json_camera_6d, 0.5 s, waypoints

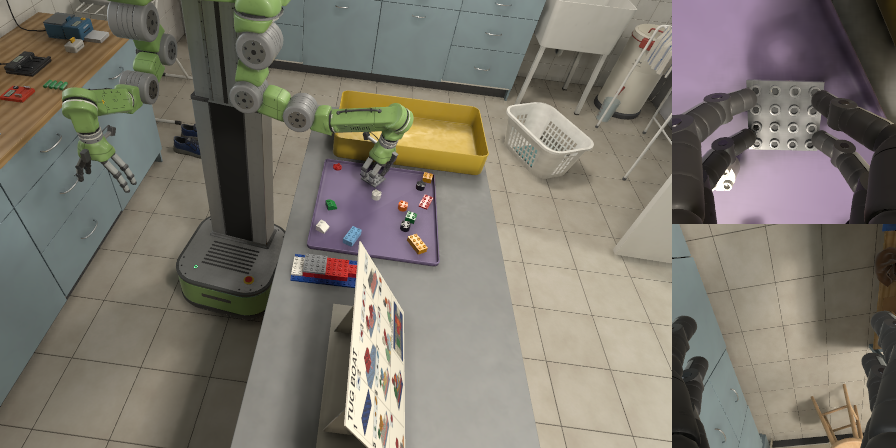R -682 -133 1364, -8 69 71, 97 23 -11, 126, tips 18 -74 147, 18 74 147, -18 74 147, -18 -74 147. L 132 -173 1596, -23 59 78, 64 -51 57, 40, tips 18 28 146, 18 -28 146, -18 -31 148, -18 32 147. Base. Camera 1044, 8 -70 -71
{"right": {"position": [-0.682, -0.133, 1.364], "rotation": [0.236, -0.683, 0.691, 0.968, 0.226, -0.108], "gripper": 0.126, "thumb": [0.018, -0.074, 0.147], "index": [0.018, 0.074, 0.147], "middle": [-0.018, 0.074, 0.147], "ring": [-0.018, -0.074, 0.147]}, "left": {"position": [0.132, -0.173, 1.596], "rotation": [-0.733, -0.628, 0.263, 0.642, -0.509, 0.573], "gripper": 0.040, "thumb": [0.018, 0.028, 0.146], "index": [0.018, -0.028, 0.146], "middle": [-0.018, -0.031, 0.148], "ring": [-0.018, 0.032, 0.147]}, "base": [0.000, 0.000, 0.000]}

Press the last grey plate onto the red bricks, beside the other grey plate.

{"right": {"position": [-0.682, -0.132, 1.364], "rotation": [0.236, -0.684, 0.690, 0.968, 0.225, -0.108], "gripper": 0.126, "thumb": [0.018, -0.074, 0.147], "index": [0.018, 0.074, 0.147], "middle": [-0.018, 0.074, 0.147], "ring": [-0.018, -0.074, 0.147]}, "left": {"position": [0.105, -0.129, 1.506], "rotation": [-0.813, -0.555, 0.175, 0.528, -0.576, 0.624], "gripper": 0.041, "thumb": [0.018, 0.028, 0.146], "index": [0.018, -0.029, 0.147], "middle": [-0.018, -0.021, 0.145], "ring": [-0.018, 0.022, 0.145]}, "base": [0.000, 0.000, 0.000]}
